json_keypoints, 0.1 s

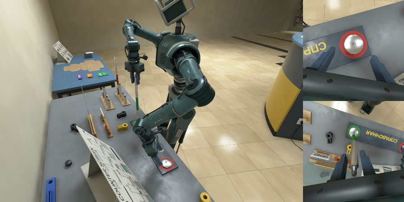R 309 136 334, -1 -1 -100, -76 65 0, 30. L 206 485 76, -44 7 -90, 17 99 0, 82. Base. Camera 308 999 721, -10 -85 -52, -99 11 0
{"right": {"points": [309.8, 136.4, 454.4, 327.6, 119.6, 334.4, 289.8, 151.6, 334.5]}, "left": {"points": [258.2, 476.8, 183.4, 214.3, 535.7, 75.7, 197.3, 435.0, 75.9]}, "base": [0.0, 0.0, 0.000]}

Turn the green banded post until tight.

{"right": {"points": [308.8, 136.5, 453.9, 332.2, 130.4, 333.7, 283.4, 141.9, 334.1]}, "left": {"points": [258.2, 476.8, 183.8, 214.3, 535.7, 76.1, 197.4, 435.1, 76.3]}, "base": [0.0, -0.1, 0.000]}
